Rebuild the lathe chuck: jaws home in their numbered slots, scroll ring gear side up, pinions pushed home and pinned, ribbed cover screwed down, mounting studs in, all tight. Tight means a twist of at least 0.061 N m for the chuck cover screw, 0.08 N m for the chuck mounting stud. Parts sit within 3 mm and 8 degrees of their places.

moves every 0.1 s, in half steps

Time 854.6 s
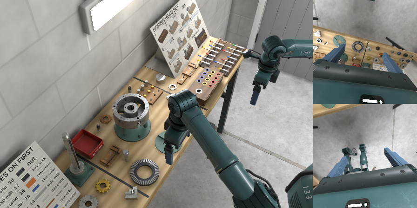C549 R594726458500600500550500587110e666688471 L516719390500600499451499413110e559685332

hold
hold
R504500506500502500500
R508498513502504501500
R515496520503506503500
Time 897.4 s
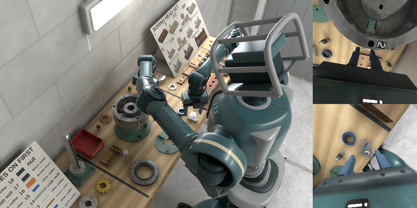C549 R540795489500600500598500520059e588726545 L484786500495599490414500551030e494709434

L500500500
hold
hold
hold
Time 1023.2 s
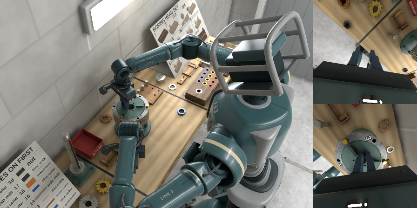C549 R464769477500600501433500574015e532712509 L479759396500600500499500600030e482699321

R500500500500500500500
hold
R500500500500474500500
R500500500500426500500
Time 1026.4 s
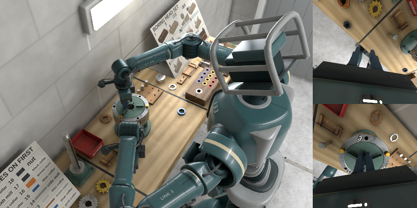C549 R464768477500600501471499596007e532711510 L479759396500600500499500600030e482699321

R500500500501528498500
R500500500500574500500
R500500500500608500500
R500500500498618499500
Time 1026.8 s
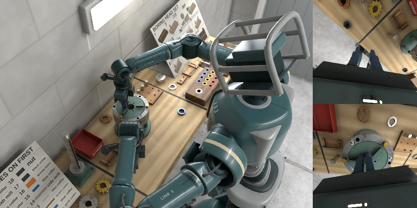C549 R464769477500600501529499596007e532711509 L479759396500600500499500600030e482699321

R500500500497618501500
R500500500499618502500
R500500500500616500500
R500500500500618500500
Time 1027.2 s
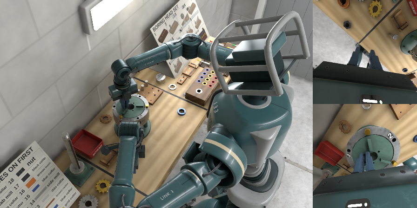C549 R464769477500600501593500537007e532711509 L479759396500600500499500600030e482699321

R502500501500618500500
R502500501500620500500
R502500501500618500500
R502500501500618500500
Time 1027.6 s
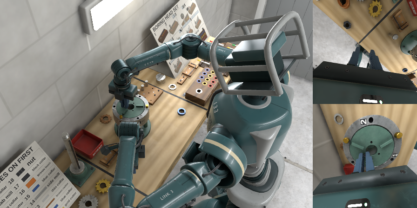C549 R464769477500600501592500461007e532711509 L479759396500600500499500600030e482699321

R502500501500620500500
R502498501500618500500
R502498501500616500500
R502498501500618500500
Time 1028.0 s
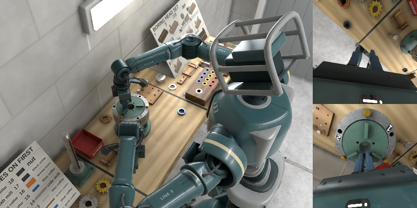C549 R464769477500600501526501403007e532711509 L478759396500600500499500600030e482699321

R502498501500618500500
R502498501500618500500
R502498501500618500500
R503498499498618499500
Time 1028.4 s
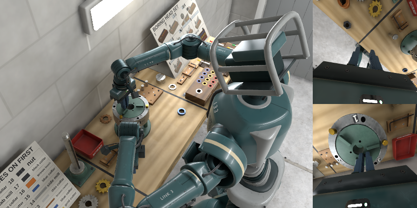C549 R464769477500600501432501426007e532712509 L479759396500600500499500600030e482699321

R503498499498618499500
R503498499500618500500
R503498499500618500500
R503498499500620500500
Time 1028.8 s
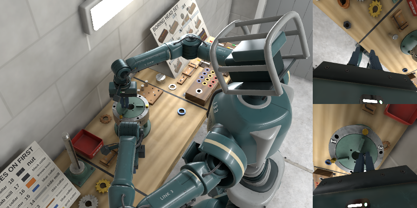C549 R464769477500600501400500507007e532712509 L479759396500600500499500600030e482699321

R503498499500620500500
R501498498500618500500
R501498498498590499500
R500498500498544499500
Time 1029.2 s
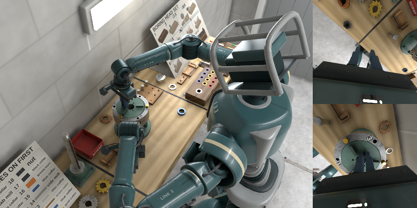C549 R464769477500600501431500572007e532712509 L479759396500600500499500600030e482699321

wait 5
R502496501
hold
hold
hold
R500496500502500501510
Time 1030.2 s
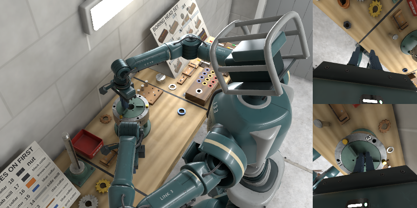C549 R464769477500600501432500573007e532712509 L478759396500600500499500600030e482699321

R500496500502500501505
R502498501500500500500
hold
R500502500500474500500
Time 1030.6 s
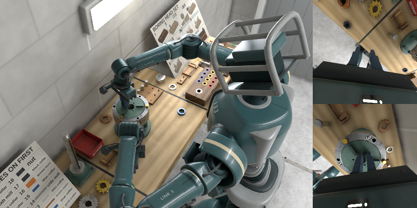C549 R464768477500600501432499573012e532712509 L479759396500600500499500600030e482699321

R501500498500428500500
R501500498500396500500
R500500500500388500500
R499500502500386500500
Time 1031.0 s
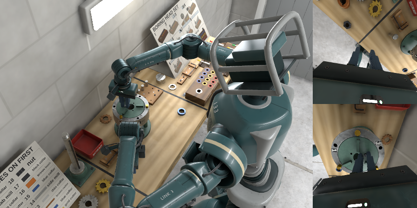C549 R465768477500600501401500514012e532712510 L479759396500600500499500600030e482699321

R499500502500386500500
R500500500502384501500
R500500500502386501500
R500500500500384500500
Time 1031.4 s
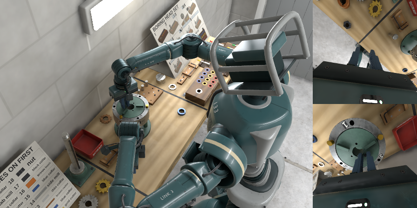C549 R465768477500600501426501433012e532711510 L479759396500600500499500600030e482699321

R500500500501386498500
R500500500500386500500
R498500499500386500500
R500500500500386500500
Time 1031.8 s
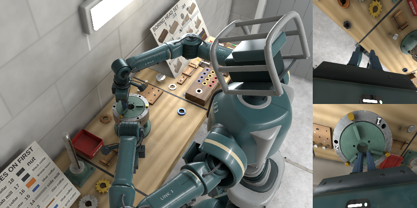C549 R464768477500600501503501400012e532711509 L479759396500600500499500600030e482699321

R500500500500386500500
R500500500500386500500
R500500500500386500500
R500500500500386500500
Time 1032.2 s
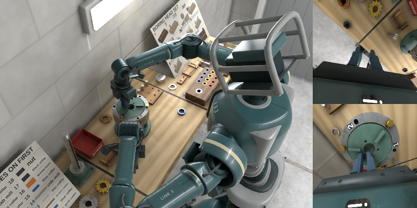C549 R464768477500600501578500438012e532711509 L479759396500600500499500600030e482699321

R500500500500386500500
R500500500500384500500
R500500500500384500500
R500500500500384500500
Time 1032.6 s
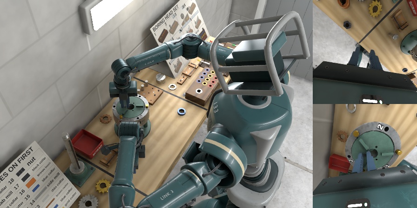C549 R464768477500600501600500509012e532711509 L479759396500600500499500600030e482699321

R500500500500386500500
R500500500502386501500
R500500500502384501500
R500500500500410500488
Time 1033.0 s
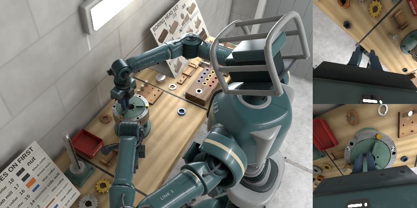C549 R464768477500600501548499588012e532711510 L479759396500600500499500600030e482699321

R500500500500458500500
hold
hold
R499500502501528498500
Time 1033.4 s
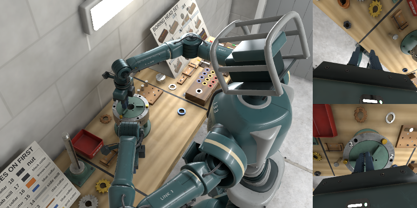C549 R464768477500600501531499595006e532711510 L479759396500600500499500600030e482699321

R499500502500574500500
R499500502500604500500
R499500502500612500500
R501500503500616500500
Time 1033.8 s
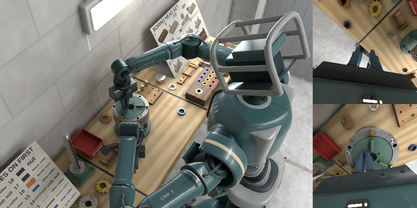C549 R464768477500600501584499554006e532711509 L479759396500600500499500600030e482699321

R501500503500616500500
R501500503500616500500
R501500503500614500500
R501500503500614500500
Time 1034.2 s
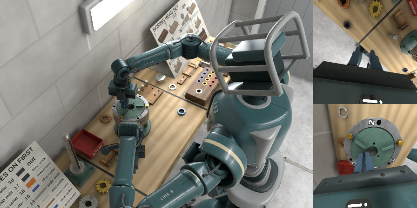C549 R464768477500600501598500481006e532711509 L479759396500600500499500600030e482699321

R503500503500616500500
R503500503500614500500
R503500503501614498500
R504500501501616498500
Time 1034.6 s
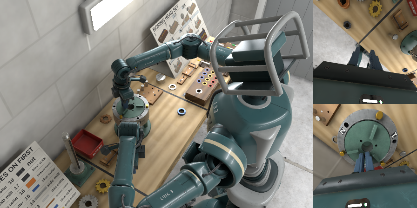C549 R464768477500600500539501408006e532712509 L478759396500600500499500600030e482699321

R504500501501616498500
R504498501500616500500
R504498501500614500500
R504498501501616498500
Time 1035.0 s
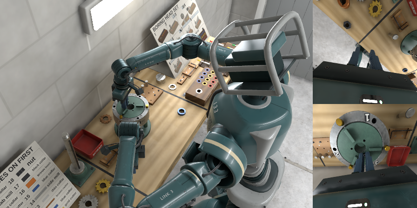C549 R464768477499600501455500410007e532712510 L479759396500600500499500600030e482699321

R502498501499618497500
R502498501500616500500
R501500503500614500500
R501500503500616500500
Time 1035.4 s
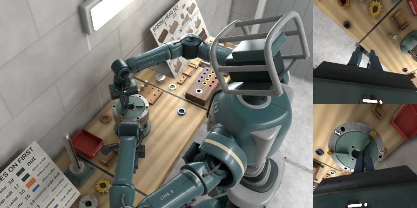C549 R464768477500600501406500467007e532712509 L479759396500600500499500600030e482699321

R501500503500616500500
R502500501500616500500
R503500499500616500500
R501500498500590500500
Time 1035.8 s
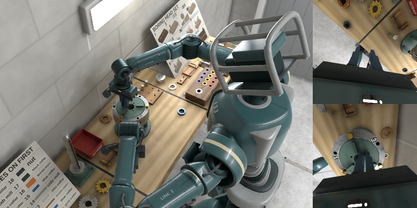C549 R464768477500600501414499551007e532712509 L479759396500600500499500600030e482699321

R501500498498544499500
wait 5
R501502498
hold
hold
R501502498500500500510
R501502498500500500507
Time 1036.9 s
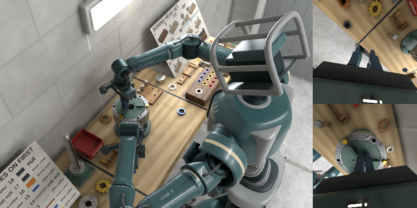C549 R464768477500600501433499574006e532712509 L479759396500600500499500600030e482699321

hold
hold
hold
hold
hold
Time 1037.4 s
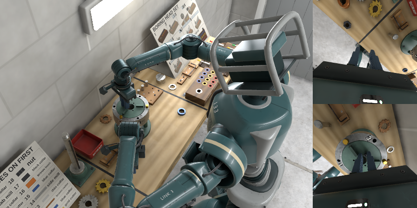C549 R464769477500600501433499574013e532712509 L479759396500600500499500600030e482699321

hold
R499490502
R501472504500498500500
R503464518502490501508
R504472539502476501500
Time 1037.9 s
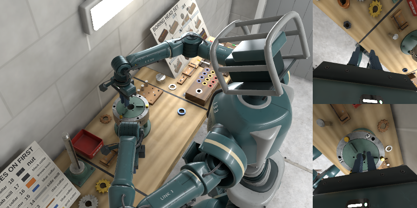C549 R465764478500600501430499572018e533710510 L479759396500600500499500600030e482699321

R504480569504458501500
R506484597506442502500
R511488613508428501500
R515492621508418501500
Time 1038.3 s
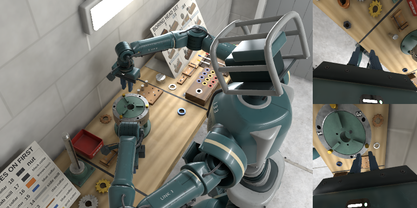C549 R466760498498600505407496537021e539707519 L479759396500600500499500600030e482699321

R522502611507408498500
R530516592506400496500
R538530570506394496500
R545542549504392495500
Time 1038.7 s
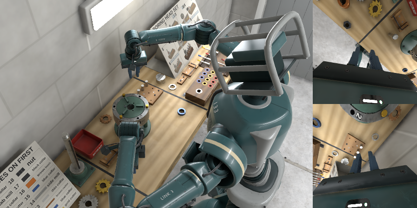C549 R473763518496600506406499465021e549709529 L479759396500600500499500600030e482699321

R549550531503392492500
R554558516501392492500
R555562506500392494500
R556564504500392494500
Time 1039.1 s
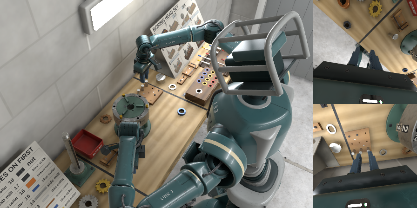C549 R483774523498600505452503412021e559714536 L479759396500600500499500600030e482699321

R552562503497400495500
R544558500497414495500e533516515
R534550499499436497500
R519540500499462497500
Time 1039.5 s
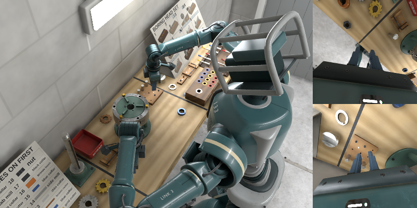C549 R494788523499600502525502403021e567718540 L479759396500600500499500600030e482699321

R508530501499482497500
hold
hold
hold
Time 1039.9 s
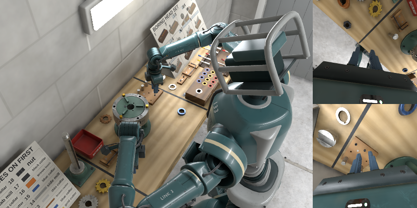C549 R495792523500600501533501406021e567720540 L479759396500600500499500600030e482699321

R500500500
R500504500
R500520500
R500536500
R499540502
